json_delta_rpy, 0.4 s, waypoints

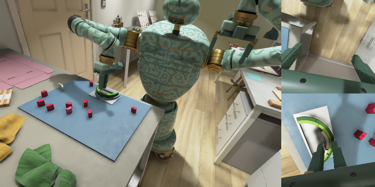R 453 -255 830, 23 -2 -97, 97 -10 23, 18. L 344 227 1077, 0 0 -100, 0 100 0, 110. Base. Camera 977 78 1218, -81 -21 -55, -34 93 15

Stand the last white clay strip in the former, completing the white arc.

{"right": {"position": {"x": 33.4, "y": -137.2, "z": 7.8}, "rotation": {"roll": 0.6, "pitch": 8.7, "yaw": -10.6}}, "left": {"position": {"x": -0.1, "y": -0.1, "z": 0.1}}, "base": {"forward": 0.0, "left": 0.1, "turn_left": 0.0}}
